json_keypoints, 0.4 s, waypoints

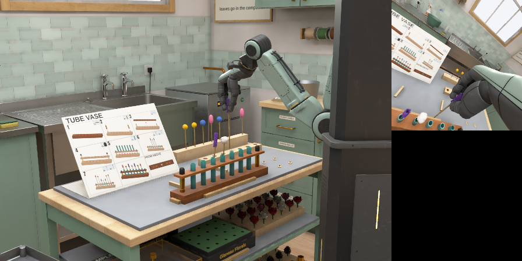R 324 367 300, 9 5 -99, 86 49 10, 3, tips 19 41 148, 30 64 150, 9 64 150, -13 50 71. Base. Camera -1382 484 592, 98 0 -22, 0 -100 -1
{"arm": {"points": [312.9, 361.1, 418.9, 313.8, 361.3, 298.3, 334.0, 372.8, 300.8], "thumb": [19.1, 41.3, 148.3], "index": [30.5, 63.6, 149.6], "middle": [8.5, 64.0, 150.1], "ring": [-13.2, 50.2, 70.7]}, "base": [0.0, 0.0, 0.000]}

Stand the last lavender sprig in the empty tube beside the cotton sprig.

{"arm": {"points": [298.1, 347.0, 411.1, 301.5, 349.6, 290.7, 318.8, 359.4, 293.1], "thumb": [18.3, 44.8, 147.2], "index": [29.8, 61.9, 148.6], "middle": [8.3, 61.9, 149.1], "ring": [-13.2, 50.2, 71.1]}}
